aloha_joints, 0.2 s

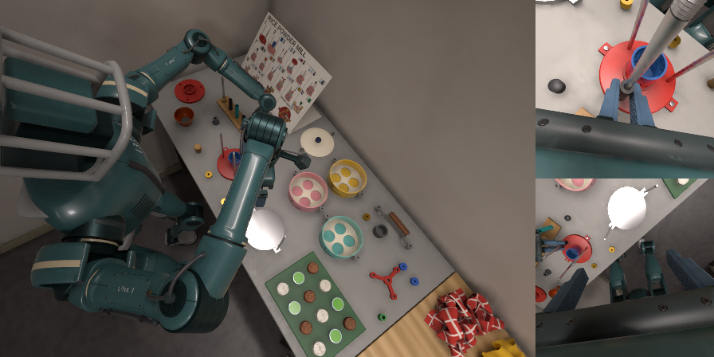R joints 125 15 -95 84 -56 98 -110, 416 -17 396, 0 0 -100, 0 -100 0, 110. L joints 86 59 -116 84 139 -73 66, 396 264 61, -35 -61 -71, -87 50 0, 15. Torso joints 400. Base. Camera 368 -306 1020, 10 43 -90, 100 -4 9
[1.501, 1.030, -2.022, 1.468, 2.418, -1.268, 1.144, 0.14, 2.189, 0.259, -1.653, 1.464, -0.984, 1.710, -1.918, 1.00, 0.400, 0.000, 0.000, 0.000]

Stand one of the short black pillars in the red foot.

[1.495, 1.028, -2.021, 1.461, 2.417, -1.266, 1.139, 0.00, 2.189, 0.258, -1.653, 1.462, -0.984, 1.710, -1.919, 1.00, 0.400, 0.000, 0.000, 0.000]
